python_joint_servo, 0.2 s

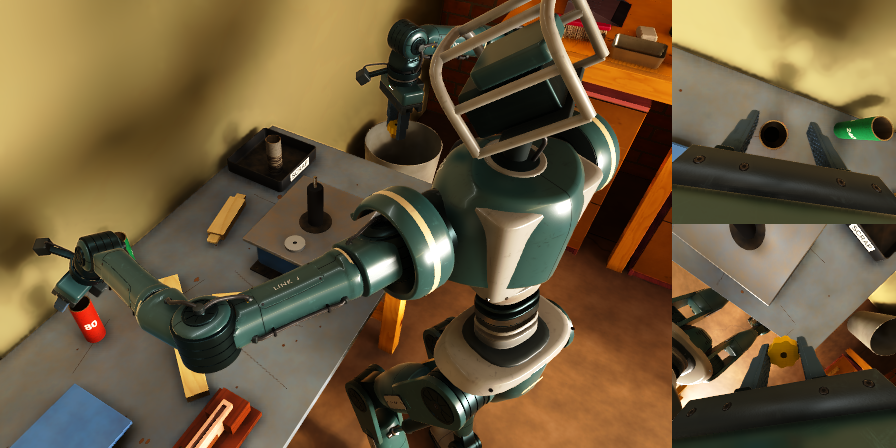R joints 102 24 -75 108 -73 105 -168, 363 -49 297, 0 1 -100, 97 -24 0, 37. L joints 62 89 -73 80 -107 48 32, 462 674 133, 49 32 -81, 55 -83 0, 68. Torso joints 384. Base. Camera -364 644 991, 57 -42 -71, -58 -82 2
right.servo_j([1.773, 0.420, -1.308, 1.893, -1.279, 1.825, -2.932])
right.gripper.move(0.037)
left.servo_j([1.090, 1.559, -1.267, 1.394, -1.865, 0.840, 0.565])
left.gripper.move(0.068)
torso.move(0.384)
base.move(0.000, 0.000, 0.000)

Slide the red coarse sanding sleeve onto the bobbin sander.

right.gripper.move(0.001)
left.servo_j([1.077, 1.562, -1.276, 1.387, -1.856, 0.817, 0.559])
